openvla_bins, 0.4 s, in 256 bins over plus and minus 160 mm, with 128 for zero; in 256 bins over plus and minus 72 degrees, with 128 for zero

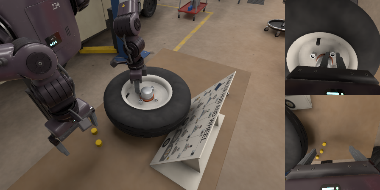R -196 131 505, 3 70 72, -55 61 -57, 110. L -24 -35 740, 4 70 71, -2 -71 70, 23. Base. Camera 664, -4 -71 -71

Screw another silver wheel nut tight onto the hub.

128 128 128 128 128 128 255 127 127 129 124 66 65 54 128 128 128
